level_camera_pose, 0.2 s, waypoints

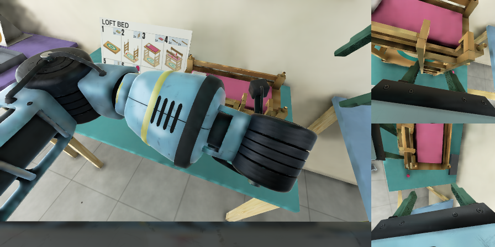R 284 159 224, 3 88 47, 6 -48 88, 87. L 148 313 214, 24 74 63, 94 -1 -34, 61. Base. Head 0 53. Camera 504, 0 80 60, 100 0 0
R571540306503588547506452588087 L537578303524574563594499466061 B500500500 E500500

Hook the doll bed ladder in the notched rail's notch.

L538581306524574563594499466051 B501500500
